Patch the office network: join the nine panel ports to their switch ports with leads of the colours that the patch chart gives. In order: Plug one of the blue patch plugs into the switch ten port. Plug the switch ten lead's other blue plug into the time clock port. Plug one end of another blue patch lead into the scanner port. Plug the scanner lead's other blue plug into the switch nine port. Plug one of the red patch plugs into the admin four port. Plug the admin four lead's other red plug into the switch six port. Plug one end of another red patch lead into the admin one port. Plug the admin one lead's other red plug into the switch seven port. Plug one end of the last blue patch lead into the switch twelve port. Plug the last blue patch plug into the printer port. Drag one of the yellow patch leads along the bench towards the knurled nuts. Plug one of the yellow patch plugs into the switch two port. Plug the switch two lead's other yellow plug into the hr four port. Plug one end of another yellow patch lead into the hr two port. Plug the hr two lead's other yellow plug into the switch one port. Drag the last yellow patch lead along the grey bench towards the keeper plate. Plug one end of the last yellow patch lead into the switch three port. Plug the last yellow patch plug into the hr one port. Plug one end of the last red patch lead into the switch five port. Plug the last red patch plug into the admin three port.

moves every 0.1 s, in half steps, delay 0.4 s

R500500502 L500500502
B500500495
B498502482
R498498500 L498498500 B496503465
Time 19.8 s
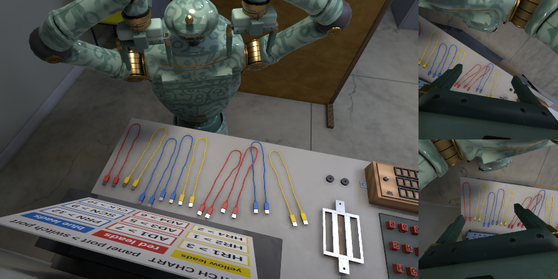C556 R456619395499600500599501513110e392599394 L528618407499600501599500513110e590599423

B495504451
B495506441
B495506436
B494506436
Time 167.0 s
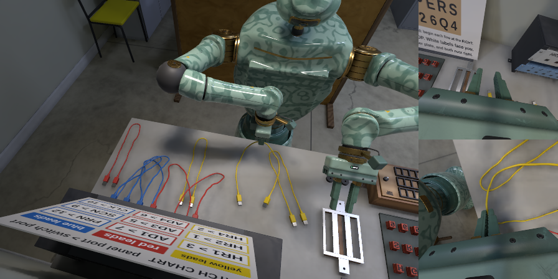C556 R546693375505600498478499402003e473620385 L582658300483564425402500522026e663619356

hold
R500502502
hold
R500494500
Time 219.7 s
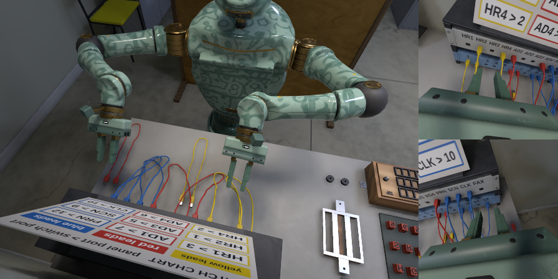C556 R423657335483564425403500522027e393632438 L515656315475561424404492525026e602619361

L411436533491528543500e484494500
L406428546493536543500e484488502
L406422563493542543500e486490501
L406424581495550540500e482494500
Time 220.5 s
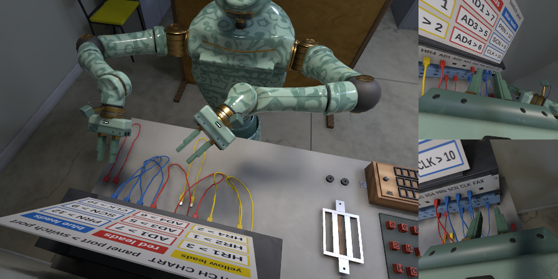C556 R423658336483564425403500522027e393632438 L479632328423524441438448559026e595615361

L461484663486574501500e472488504
L480512665483574489500
L498538654480572476500e464486506
L517558636476566467500e465484508
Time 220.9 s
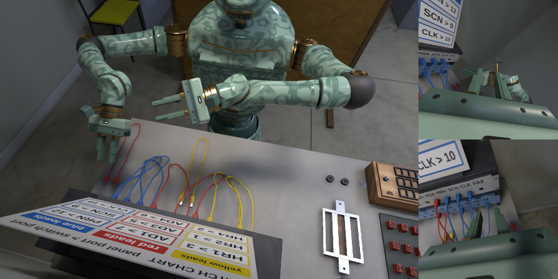C556 R423657335483564425403500522027e393632438 L462618355402506482482443580026e590611361

L534578611472558457500e469484509
L546590584470548449500e467486510
L554596555469538446500e468484511
L558592528467528444500e470482513
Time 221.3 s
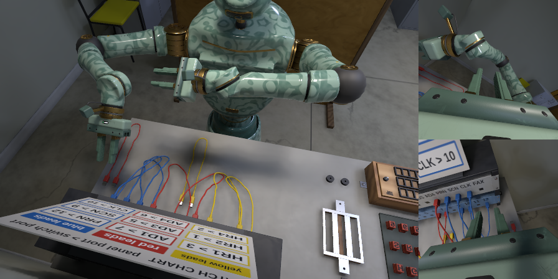C556 R423657335483564425403500522027e393632438 L459622389408518534522454586026e583608363

L561584505463520445500e468484513
L558574485461510447500e470486513
L553562471462502451500e473484514
L549548464463496455500e473486514
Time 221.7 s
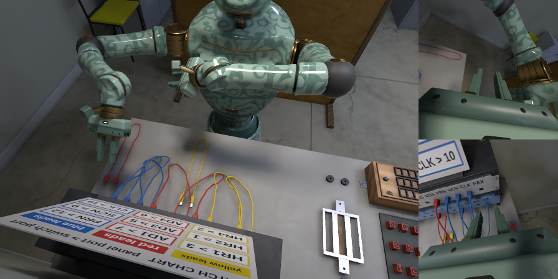C556 R423657335483564425403500522027e393632438 L469641405437557552536462585026e577605365

L544534459464492461500e476490512
L538522459468490466500e478490511
L532514462471490472500e480488513
L525508468474490477500e484492510
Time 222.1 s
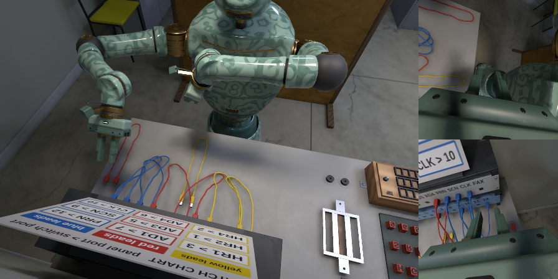C556 R423658335483564425403500522027e393632437 L481657401467588535529474592026e571602367

L520504473478490483500e487494507
L514502480483492489500e491494506
L510500490490494492500e493498504
hold
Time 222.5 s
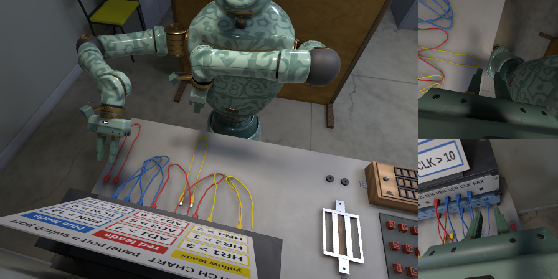C556 R423658335483564425403500522027e393632438 L488662393487598512518490598026e567600370

L502500498498500498500
hold
hold
L500498502
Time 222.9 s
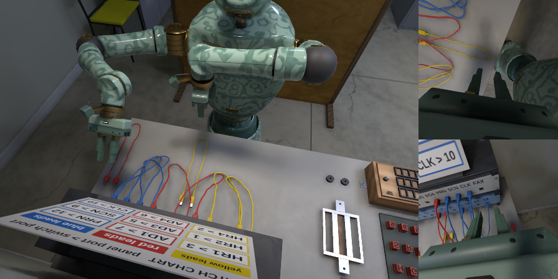C556 R423658335483564425403500522027e393632438 L491662389495600501512499599026e565599371

hold
hold
hold
L498498502
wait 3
L502530500
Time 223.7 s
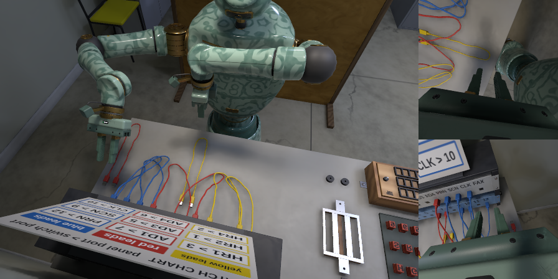C556 R423658335483564425403500522027e393632438 L491662389495600501513500599026e564599371

L502562500
L500584500
L500592500
L502584502
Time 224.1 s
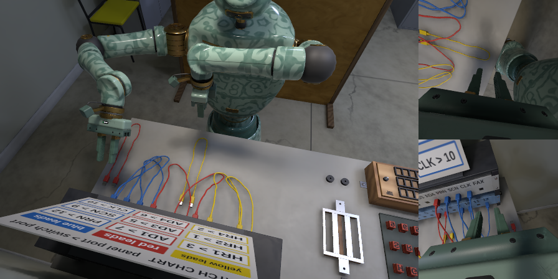C556 R423657335483564425403500522027e393632438 L491663389495600501513500599026e564599371

L502564502
L500540502
L500520500498500502500
L500508500
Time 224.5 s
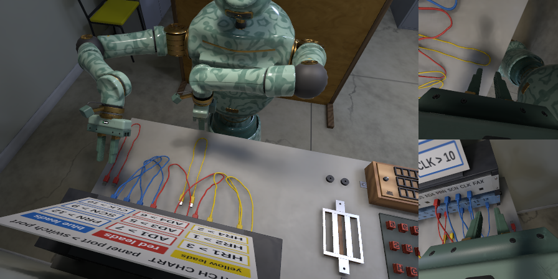C556 R423658335483564425403500522027e393632438 L491682389495600501513500599026e562608367

hold
hold
hold
L497524507
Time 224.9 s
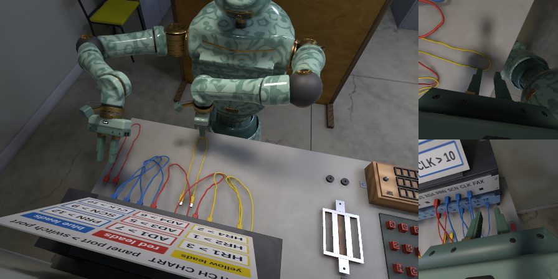C556 R423658335483564425403500522027e393632438 L491690389494600500512500599026e560613365

L494548512
L496546509
L499534504
L500528502
L500524502
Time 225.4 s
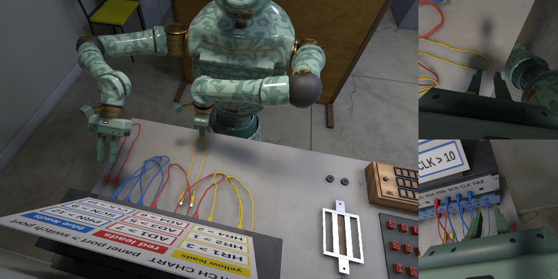C556 R423657335483564425403500522027e393632438 L491692389494600500513500599026e559615365

L500518502
L500510500
L500504500
L500504500500500500473
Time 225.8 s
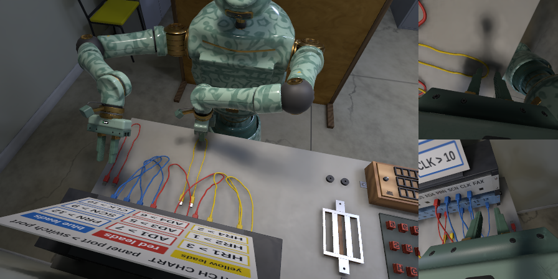C556 R423657335483564425403500522027e393632438 L490701390494600500513500599026e556620364

hold
hold
hold
hold
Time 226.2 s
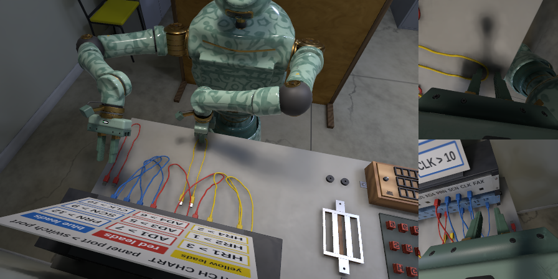C556 R423657336483564425403500522027e393632438 L490703391494600501512500599026e556621364

hold
L501500496
L501496496
L500484498
L500472502
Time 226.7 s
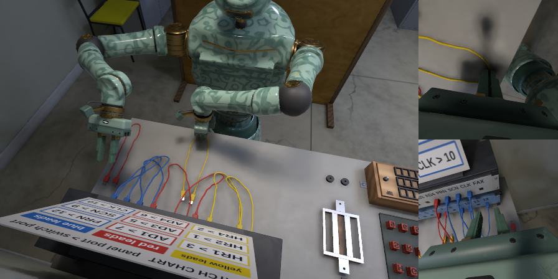C556 R423657336483564425403500522027e393632438 L490703391495600501512500599003e556621364

L501462504
L501452506
L502442508
L503434512
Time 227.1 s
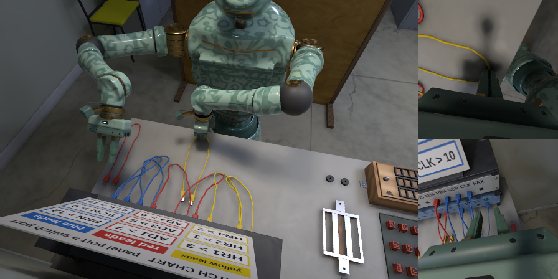C556 R423658335483564425403500522027e393632437 L490701390494600501512500599003e556620364

L503422514
L503414514
L501410514
L501408512
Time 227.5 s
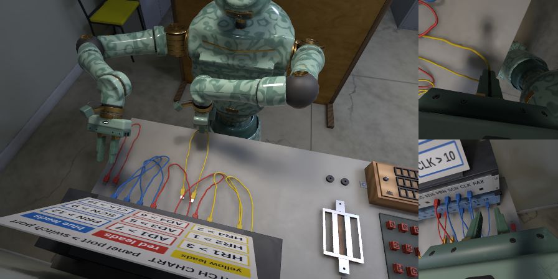C556 R423658335483564425403500522027e393632438 L490690391494600500512500599003e558614365

L501412506
L500416498
L497424488
L497432480
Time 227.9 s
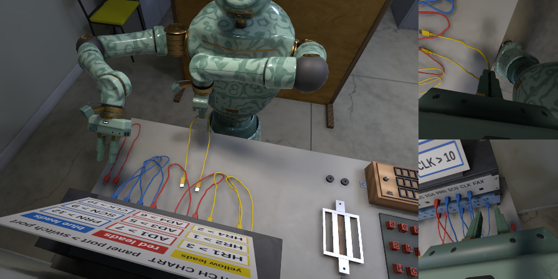C556 R423658335483564425403500522027e393632438 L491671394494600500513500599003e561604369

L495438470
L494444464
L493448459
L492452457500502500500
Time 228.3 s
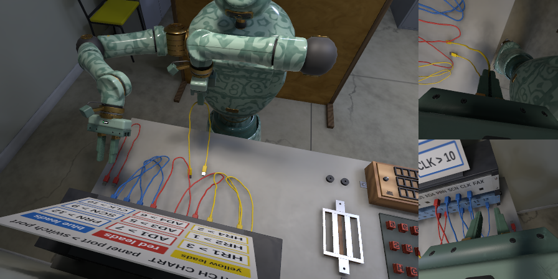C556 R423658335483564425403500522027e393632438 L490653393494600501513500599003e564595374

L493456459500504500500
L493456461500504500500
L494458466500504500500
L496460474498506500500
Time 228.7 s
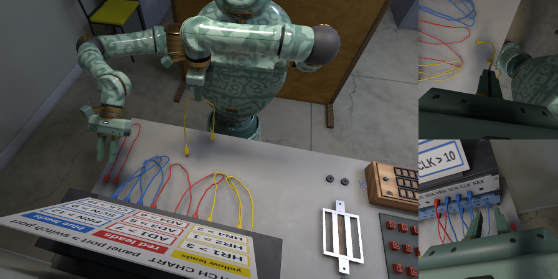C556 R423658335483564425403500522027e393632438 L489641384494600501513500599003e565591377

L496462482498506500500
L498464490500504500500
L499468496500504500500
L500472500500504500500
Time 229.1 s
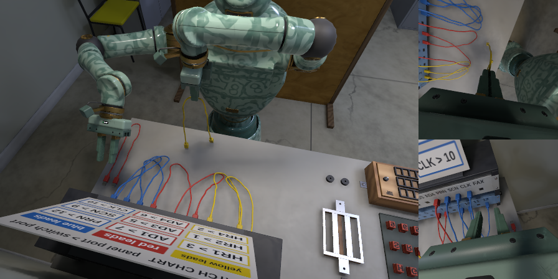C556 R423658335483564425403500522027e393632438 L487632376494600502517499599003e563588380

L500478500500504500500
L500484500
L500490502
hold
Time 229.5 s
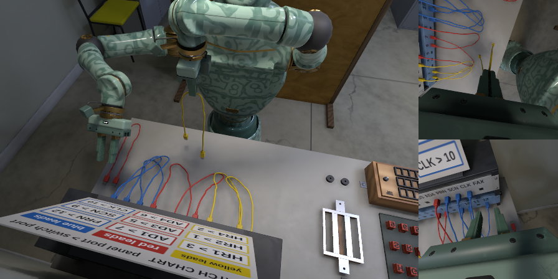C556 R423658335483564425403500522027e393632438 L487624373494600501520500598003e560586384

hold
hold
hold
hold
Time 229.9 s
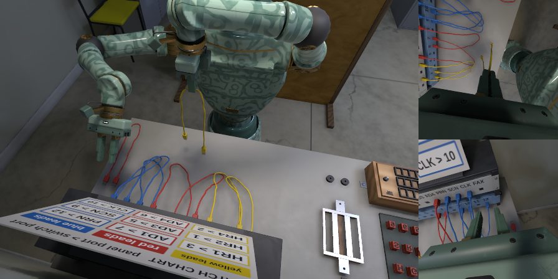C556 R423658335483564425403500522027e393632438 L486621373494600502522500598003e559585385

hold
hold
hold
hold
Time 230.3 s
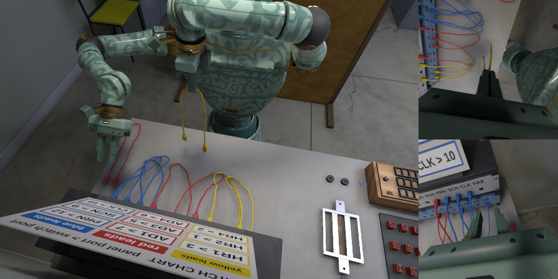C556 R423658335483564425403500522027e393632438 L486621373494600502522500598003e559584385

hold
hold
hold
hold
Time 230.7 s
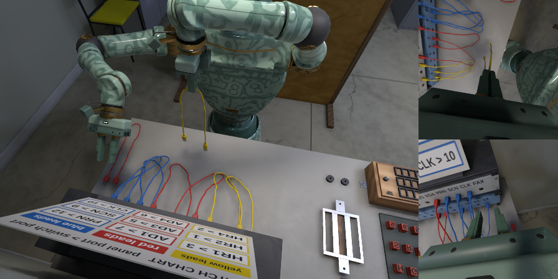C556 R423658335483564425403500522027e393632438 L486621373494600502522500598003e559584385

hold
hold
hold
hold
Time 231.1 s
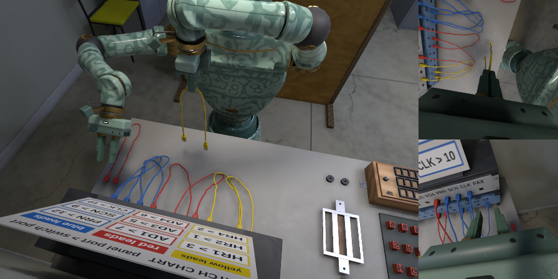C556 R423658335483564425403500522027e393632438 L486621373494600502522500598003e559584385

hold
B500503500
B500514500
B500529500
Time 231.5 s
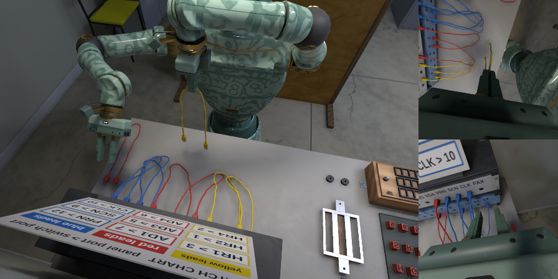C556 R423658335483564425403500522027e393632438 L486621373494600502522500598003e559584385

B501542500
B501551500
B501555500
B501554500
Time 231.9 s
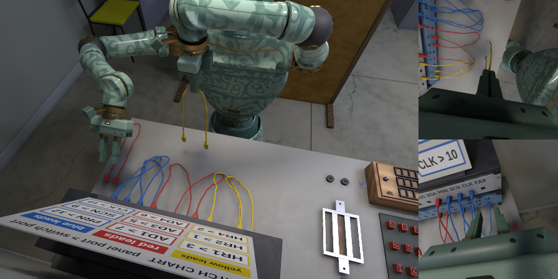C556 R426658335483564425403500522027e396632437 L490621373495600501522500598003e562584385

B500549500
B500539500
B500525500
hold
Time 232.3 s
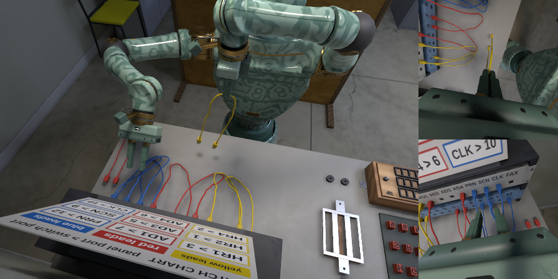C556 R449658329483564425403500522027e416632432 L513621367494600502522500598003e582585380

hold
hold
hold
hold
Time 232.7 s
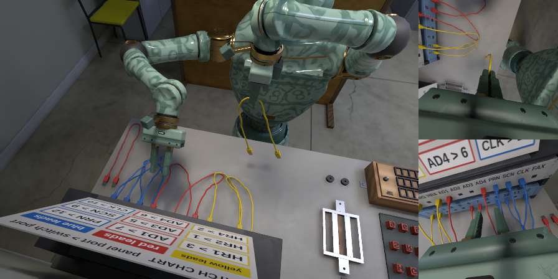C556 R463657326482564425403499523027e433632428 L527621364494600502522500598003e599584376

hold
hold
hold
hold
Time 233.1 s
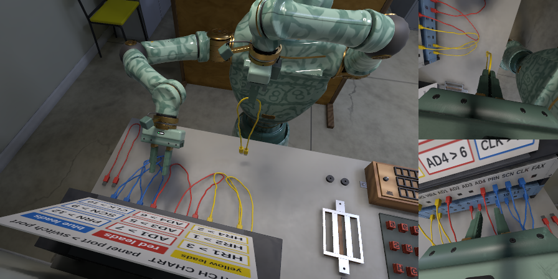C556 R463657326483564425403500522027e433632428 L527621364494600501522500598003e599584376

hold
hold
hold
hold
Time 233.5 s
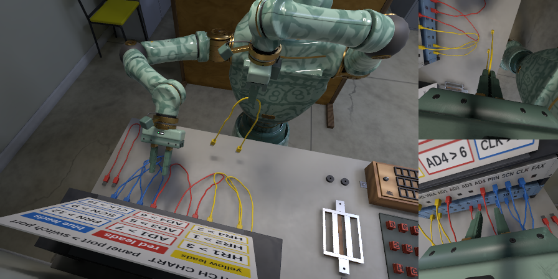C556 R463658326483564425403500522027e433632428 L526621364494600502522500598003e599584376

hold
hold
hold
hold
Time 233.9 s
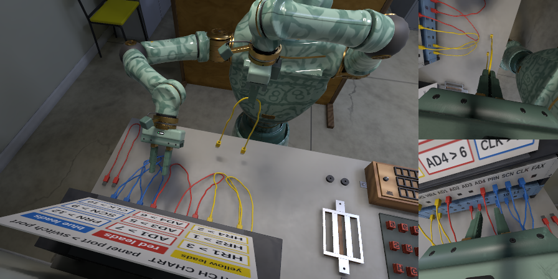C556 R463658326483564425403500522027e433632428 L526621364494600502522500598003e599584376

hold
hold
hold
hold
